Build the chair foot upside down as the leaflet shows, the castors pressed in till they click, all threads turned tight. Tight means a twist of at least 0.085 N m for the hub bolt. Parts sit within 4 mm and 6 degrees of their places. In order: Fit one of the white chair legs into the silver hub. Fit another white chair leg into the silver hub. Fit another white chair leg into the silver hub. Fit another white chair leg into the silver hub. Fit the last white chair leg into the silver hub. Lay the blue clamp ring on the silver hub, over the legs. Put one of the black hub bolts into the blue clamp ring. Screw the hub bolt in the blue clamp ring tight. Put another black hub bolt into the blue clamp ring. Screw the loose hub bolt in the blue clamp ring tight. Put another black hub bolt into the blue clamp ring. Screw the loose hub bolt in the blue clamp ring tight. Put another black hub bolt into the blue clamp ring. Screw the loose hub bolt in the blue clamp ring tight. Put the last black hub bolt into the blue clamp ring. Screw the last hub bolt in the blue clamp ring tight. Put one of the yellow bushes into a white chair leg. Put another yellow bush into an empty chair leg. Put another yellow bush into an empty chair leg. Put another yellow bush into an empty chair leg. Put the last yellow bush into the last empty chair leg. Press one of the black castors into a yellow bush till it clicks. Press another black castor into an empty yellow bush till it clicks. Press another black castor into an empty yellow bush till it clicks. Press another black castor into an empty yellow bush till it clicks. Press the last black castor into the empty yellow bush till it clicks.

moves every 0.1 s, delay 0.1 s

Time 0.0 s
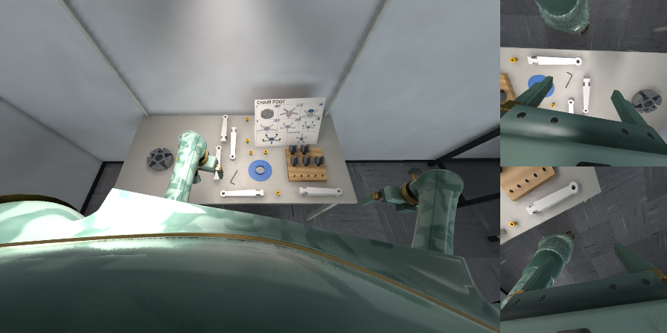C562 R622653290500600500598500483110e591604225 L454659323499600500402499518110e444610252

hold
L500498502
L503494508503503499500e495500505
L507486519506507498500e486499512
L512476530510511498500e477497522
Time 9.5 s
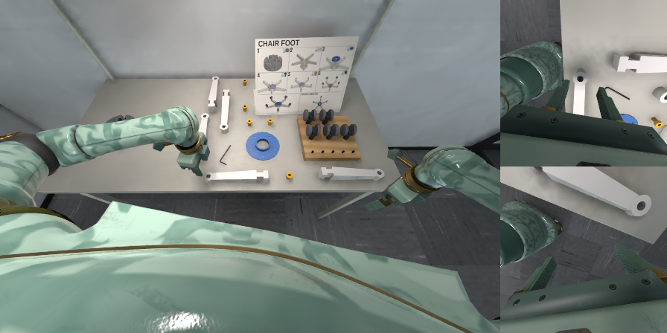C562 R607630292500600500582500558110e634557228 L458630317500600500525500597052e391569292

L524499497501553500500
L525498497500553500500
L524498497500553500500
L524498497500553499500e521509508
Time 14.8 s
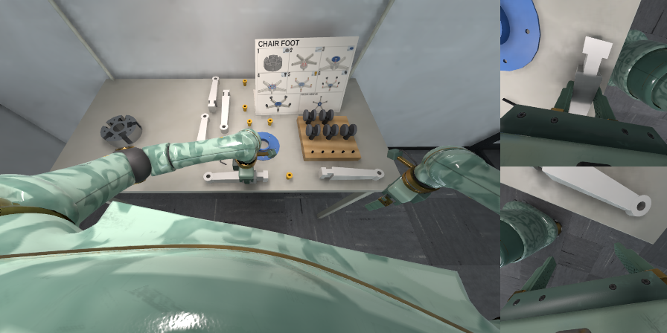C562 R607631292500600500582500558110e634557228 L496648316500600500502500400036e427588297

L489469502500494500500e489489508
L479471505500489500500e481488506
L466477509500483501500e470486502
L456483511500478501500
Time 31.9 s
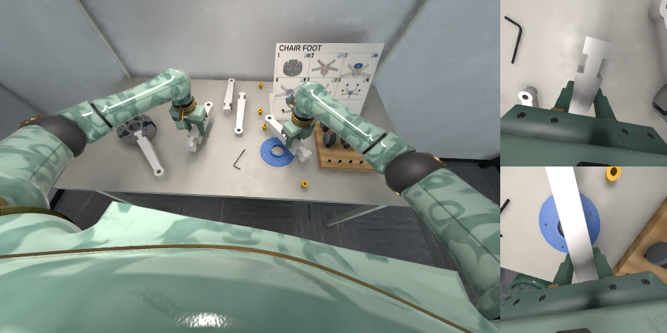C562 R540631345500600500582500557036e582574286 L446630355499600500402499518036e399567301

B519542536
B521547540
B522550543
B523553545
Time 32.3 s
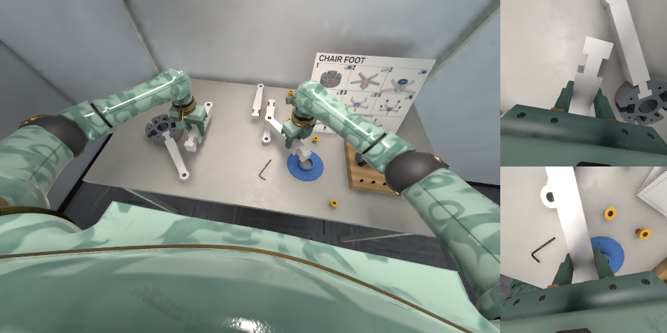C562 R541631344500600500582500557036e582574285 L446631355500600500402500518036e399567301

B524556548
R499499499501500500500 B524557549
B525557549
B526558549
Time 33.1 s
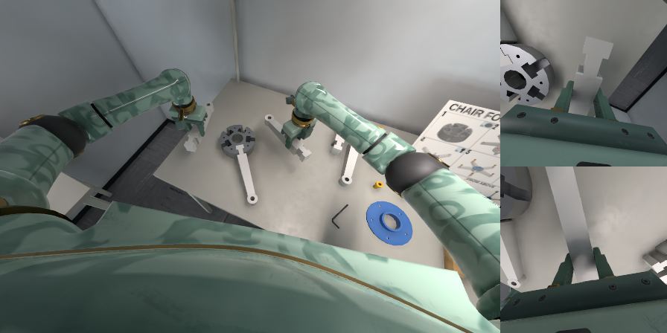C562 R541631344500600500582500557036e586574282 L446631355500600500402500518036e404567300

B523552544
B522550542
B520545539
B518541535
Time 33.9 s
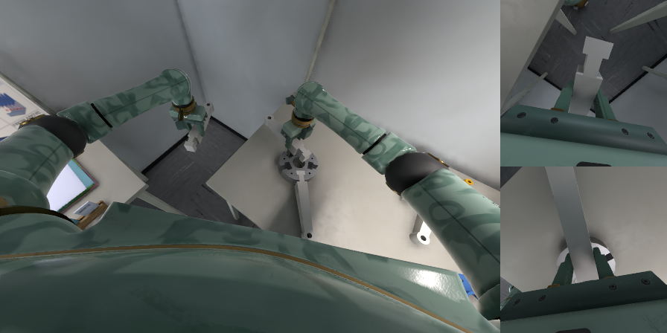C562 R541631344500600500582500557036e585574284 L446631355500600500402500518036e402567300

B507515513
B505509508
hold
hold
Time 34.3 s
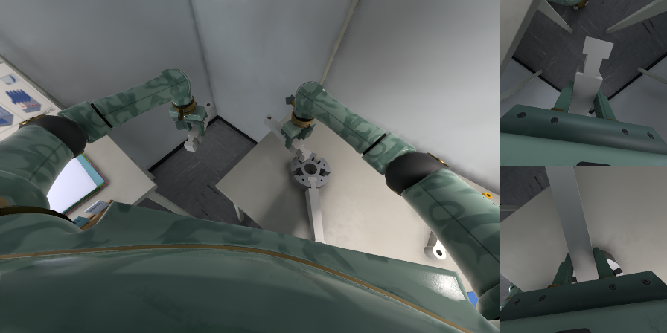C562 R541631344500600500582500557036e583574285 L446631355500600500402500518036e400567300

hold
hold
hold
hold
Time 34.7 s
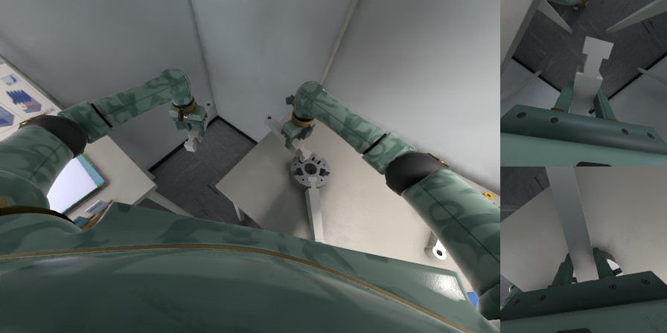C562 R541631344500600500582500557036e583574285 L446631355500600500402500518036e400567301

hold
R499504502
R498509506
R498507505500499500500
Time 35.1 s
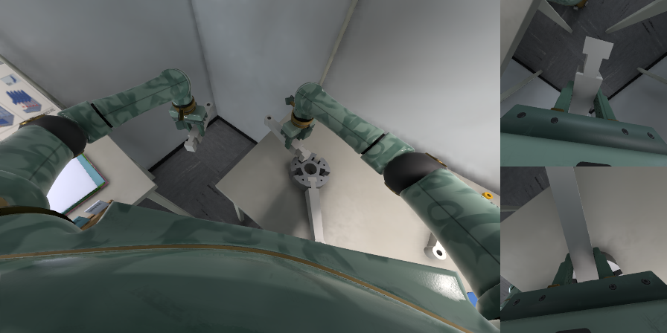C562 R540633345500600500582500557036e582574286 L446631355500600500402500518036e399567301

hold
hold
R500499499501500500500
R500499499
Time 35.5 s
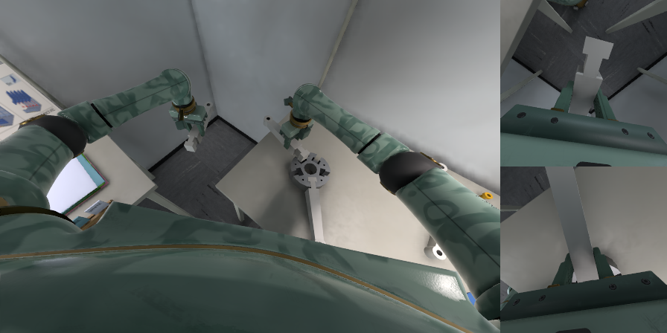C562 R540634346500600500582500558036e580574286 L446631355500600500402500518036e399567301

hold
hold
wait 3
R503504501
R506508502
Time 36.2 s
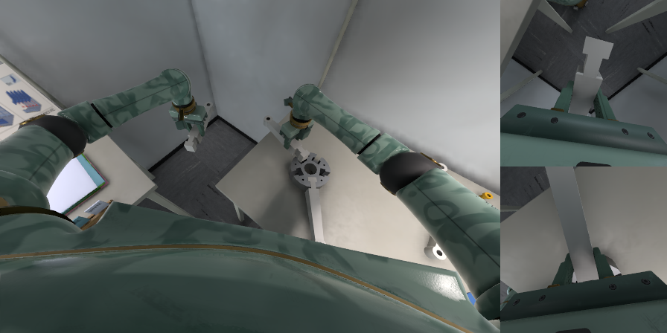C562 R540634346500600500582499558036e580574286 L446631355500600500402500518036e400567301

R505510501
R502509500500500500500
hold
hold
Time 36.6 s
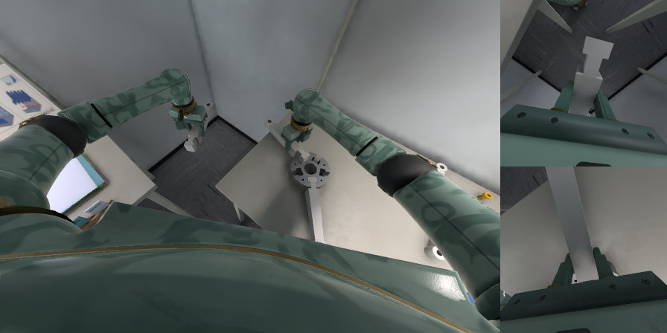C562 R542639347501600500582500558036e579576285 L446631355500600500402500518036e400567301

hold
hold
R500506500
R500514500
R500518499
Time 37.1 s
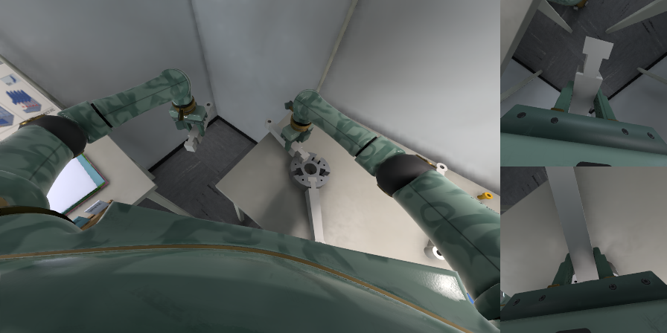C562 R542640347501600500582500558036e578576285 L446631355500600500402500518036e399567301

R500516499
R500512499
R500508500
R500504500
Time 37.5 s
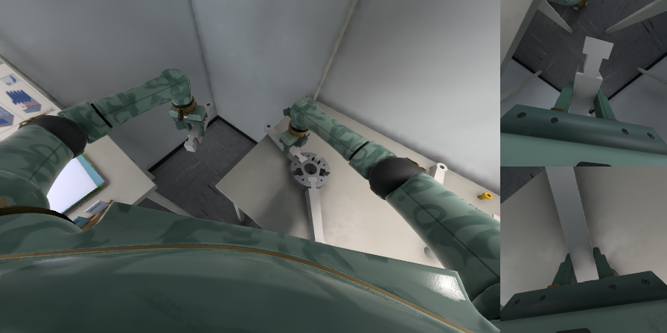C562 R542647347501600500582500558036e575578285 L446631355500600500402500518036e399567301

R500501500500500500518
hold
R500500499
hold
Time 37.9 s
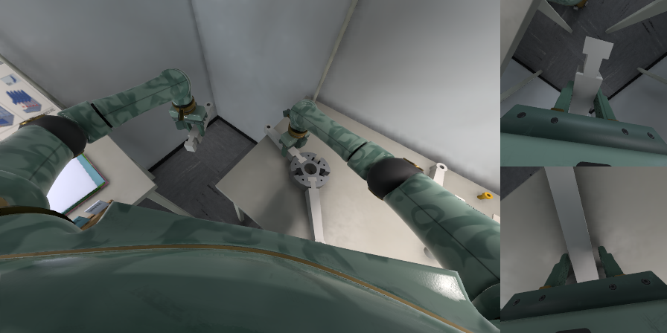C562 R542648347500600500582500558054e575578285 L446631355500600500402500518036e400567301

hold
hold
R500487500 L508499496500511500500
R501475499 L516499491500523500500
R506469497 L526499486501536500500
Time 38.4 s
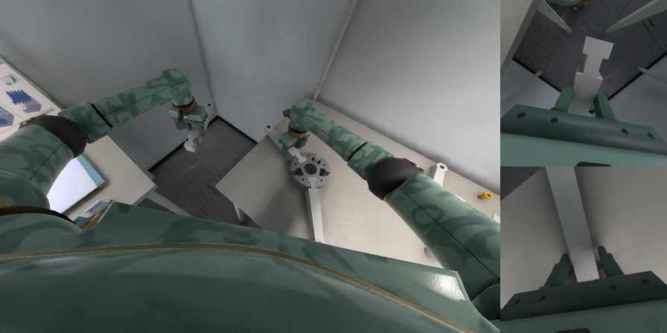C562 R542645347501600500582500558054e577577285 L448631354500600499404500528036e401568301

R513470493 L532500483501546500500
R524478489 L536500481500551500500
R535487484 L538500481500553500500
R547495479 L538500481500553500500
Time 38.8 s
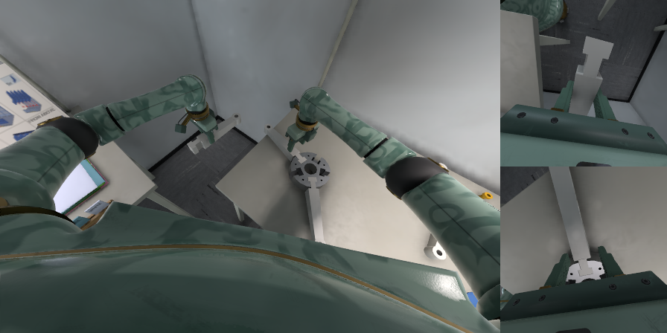C562 R549634344501600500582499558054e589575282 L462631347500600500443500582036e407571303

R555500476499500501500 L537499481501553499500
R559503474 L538499481501553499500
R559505473 L537500481500553499500
R556504475 L538500481500554500500
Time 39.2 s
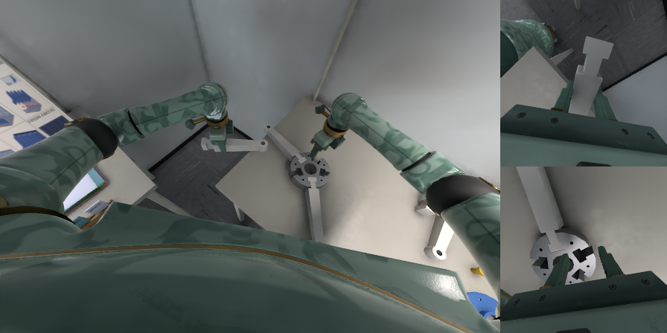C562 R571634334500600500582500558054e607575269 L477632340500600500517500599036e416574306

R551504477 L537500480501554499500
R539503482 L538500480501553499500e528510501
R526502488 L537500481500553499500e530510501
R513501494 L537500481500554499500
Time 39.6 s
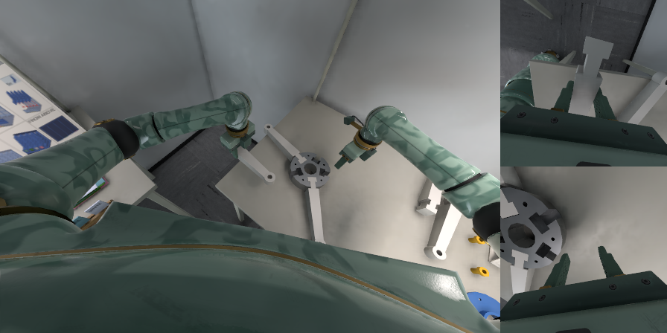C562 R589636327500600500582500558054e616573260 L491632333500600500576500565036e424577307

R504500498 L536500482500553499500
L537500481500553499500
L538500480500554499500
R500500499 L537500480501553499500
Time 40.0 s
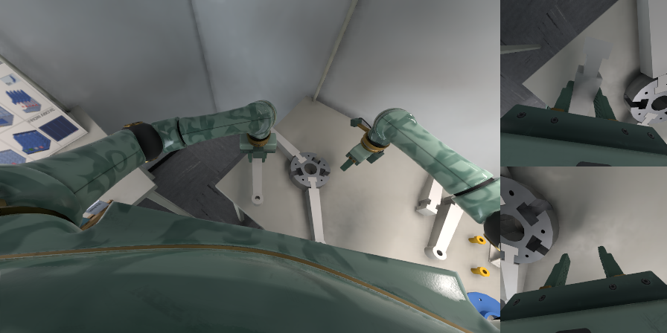C562 R593636325500600500582500558054e618572258 L509633325500600500598500482036e441579307

L537500481501553499500
L536500482500552500500e535502493
L533499483500548500500
L525499486500536499500
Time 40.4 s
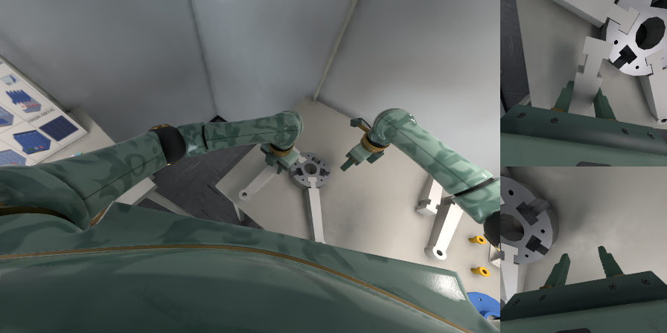C562 R593636325500600500582500558054e617572258 L523633318500600500565500424036e452580306

L517499491500525499500
L507499496500512500500
hold
L500499499
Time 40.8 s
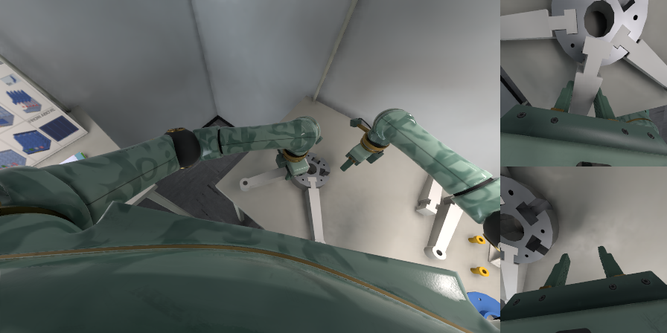C562 R593636325500600500582500558054e617573258 L531633314500600500531500405036e459580304

L500499499500500500500
hold
hold
L499499500500501501500
hold
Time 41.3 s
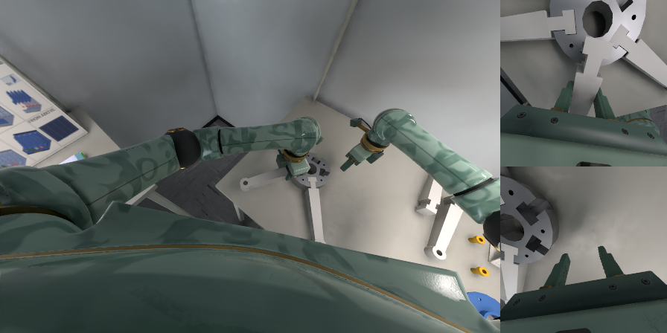C562 R593636325500600500582500558054e617573258 L531634314500600500530500405036e459580304

hold
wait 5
L496504500
L494509501
L495510501
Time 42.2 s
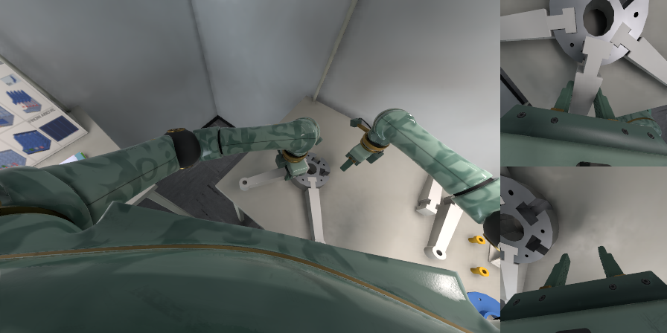C562 R593636325500600500582500558054e617573258 L530635315500600500530500404036e459580304

L498507501
L499506500
L499506499
hold
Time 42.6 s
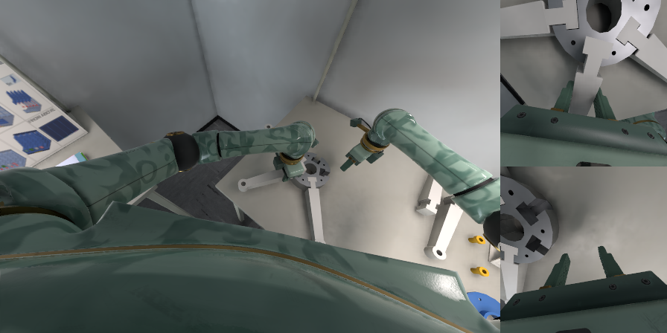C562 R593636325500600500582500558054e617573258 L529639315500600500530500404036e458582303

L500501500
hold
hold
L500506500
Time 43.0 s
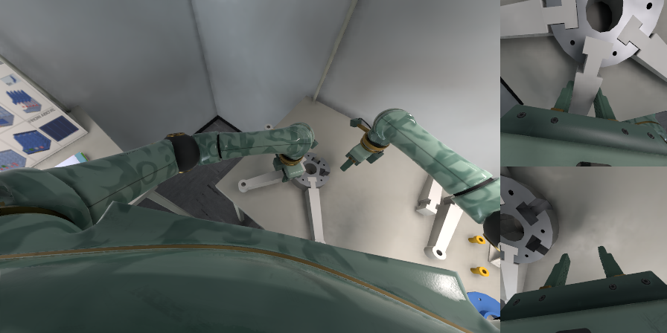C562 R593636325500600500582500558054e617573258 L529640315500600500530500404036e458582303

L500513500
L499517500
L499516500
L499513500
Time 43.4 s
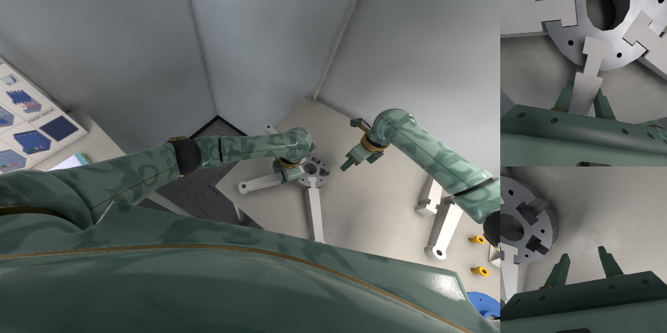C562 R593636325500600500582500558054e617573258 L529646315500600500529500404036e459584300

L500509500
L500504500
L500502500500500500518
hold
